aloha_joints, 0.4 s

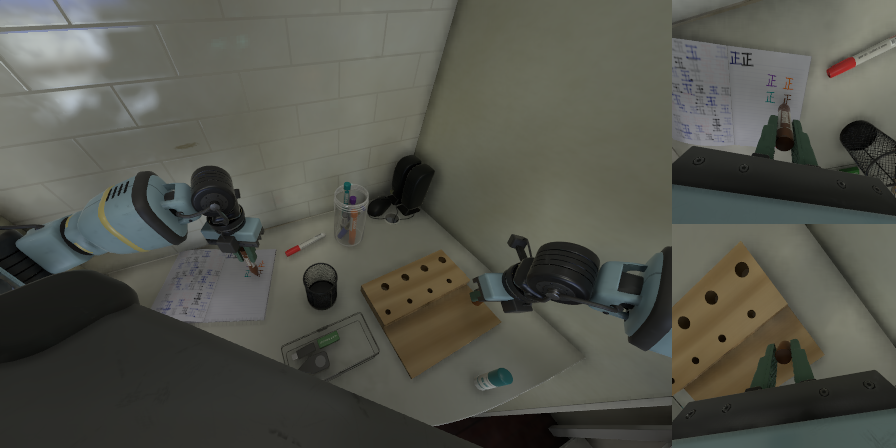R joints 118 48 -116 110 -109 57 -130, 505 -223 70, 24 8 -97, 33 -94 0, 20. L joints 65 64 -46 121 -109 97 -118, 407 336 103, 0 0 -100, 25 -97 0, 19. Torso joints 417. Base. Head 19 48. Camera 183 26 572, 63 22 -74, 32 -95 0
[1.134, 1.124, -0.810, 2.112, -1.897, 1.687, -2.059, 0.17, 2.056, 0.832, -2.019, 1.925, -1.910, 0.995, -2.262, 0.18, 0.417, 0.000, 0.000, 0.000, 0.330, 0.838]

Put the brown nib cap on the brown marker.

[1.131, 1.140, -0.803, 2.119, -1.883, 1.684, -2.063, 0.00, 2.081, 0.844, -2.006, 1.941, -1.882, 1.020, -2.275, 0.00, 0.417, 0.000, 0.000, 0.000, 0.327, 0.837]
